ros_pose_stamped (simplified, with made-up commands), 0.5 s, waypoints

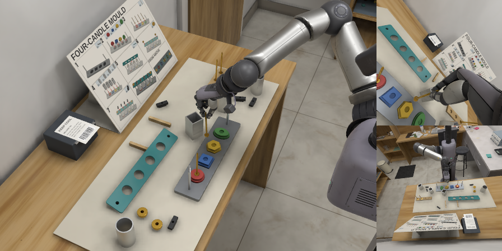R 504 -59 168, 0 0 -100, 100 -1 0, 0, tips 12 31 105, 14 45 106, 6 37 60, -8 34 54. Base. Camera 162 777 1063, 30 -63 -72, -90 -43 0
pose: {position: {x: 0.5041, y: -0.0585, z: 0.1683}, orientation: {x: 0.711, y: 0.704, z: -0.001, w: 0.002}}
gripper: {position: 0.0000}
thumb: {thumb_x: 0.0123, thumb_y: 0.0308, thumb_z: 0.1046}
index: {index_x: 0.0136, index_y: 0.0450, index_z: 0.1060}
middle: {middle_x: 0.0056, middle_y: 0.0369, middle_z: 0.0600}
ring: {ring_x: -0.0085, ring_y: 0.0336, ring_z: 0.0536}
base: {forward: 0.0000, left: 0.0000, turn_left: 0.000}

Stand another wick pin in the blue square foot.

pose: {position: {x: 0.4857, y: -0.0086, z: 0.1310}, orientation: {x: 0.710, y: 0.704, z: 0.000, w: 0.000}}
thumb: {thumb_x: 0.0127, thumb_y: 0.0337, thumb_z: 0.1038}
index: {index_x: 0.0145, index_y: 0.0414, index_z: 0.1050}
middle: {middle_x: 0.0056, middle_y: 0.0369, middle_z: 0.0599}
ring: {ring_x: -0.0085, ring_y: 0.0336, ring_z: 0.0542}
base: {forward: -0.0001, left: -0.0001, turn_left: 0.000}
